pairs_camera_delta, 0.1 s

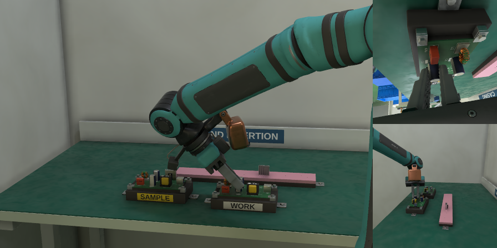R 119 137 1244, 67 71 20, -5 -23 97, 14. Camera 491, -2 -97 -24

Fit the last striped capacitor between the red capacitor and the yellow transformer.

position x=+0 y=+5 z=+0 grip=-14
